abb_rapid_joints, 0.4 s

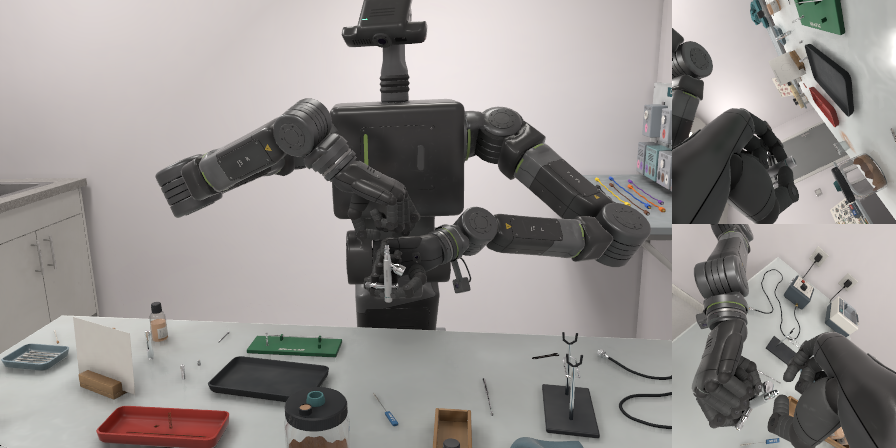R joints 80 34 -63 95 102 -75 -22, 446 -40 239, -5 8 -100, 12 99 8, 7, tips 17 31 106, 18 63 107, 6 43 74, -10 40 66, -21 39 59. L joints 49 37 -71 121 18 -28 -40, 448 -45 150, 91 -33 -26, 35 94 0, 0, tips 18 -35 106, 19 -55 108, 7 -45 62, -11 -43 55, -23 -42 51. Torso joints 370. Base. Camera 1377 -72 502, -97 -5 -24, -4 100 -4
T_ROB_R: MoveAbsJ [80.4,33.6,-62.8,95.1,102.5,-75.1,-22.3], vmax, fine, tool0;
T_ROB_R: g_MoveTo 7.4;
T_ROB_R: Set_thumb [17.1,30.7,106.3];
T_ROB_R: Set_index [17.9,62.9,107.5];
T_ROB_R: Set_middle [6.3,43.4,74.2];
T_ROB_R: Set_ring [-10.0,39.9,65.9];
T_ROB_R: Set_little [-21.1,39.1,59.4];
T_ROB_L: MoveAbsJ [49.1,36.8,-71.0,121.2,17.9,-27.9,-40.3], vmax, fine, tool0;
T_ROB_L: g_MoveTo 0.0;
T_ROB_L: Set_thumb [18.1,-35.4,105.9];
T_ROB_L: Set_index [18.9,-54.9,107.8];
T_ROB_L: Set_middle [6.6,-45.4,62.4];
T_ROB_L: Set_ring [-10.6,-43.3,55.3];
T_ROB_L: Set_little [-22.5,-42.4,50.9];
Set_torso [370.3];
Set_base [0.0,0.0,0.0];

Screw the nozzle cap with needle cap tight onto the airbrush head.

T_ROB_R: MoveAbsJ [81.5,19.8,-61.1,72.8,114.8,-100.3,-67.3], vmax, fine, tool0;
T_ROB_R: g_MoveTo 7.6;
T_ROB_R: Set_thumb [17.1,30.2,106.3];
T_ROB_R: Set_index [17.9,62.8,107.4];
T_ROB_R: Set_middle [6.2,43.5,74.3];
T_ROB_R: Set_ring [-10.0,39.8,65.9];
T_ROB_R: Set_little [-20.7,39.1,59.5];
T_ROB_L: MoveAbsJ [47.3,36.4,-70.1,120.6,15.4,-26.3,-40.7], vmax, fine, tool0;
T_ROB_L: Set_thumb [20.6,-55.4,94.9];
T_ROB_L: Set_index [23.7,-34.2,90.8];
T_ROB_L: Set_middle [6.6,-45.4,61.9];
T_ROB_L: Set_ring [-10.8,-43.5,54.9];
T_ROB_L: Set_little [-21.6,-42.1,50.2];
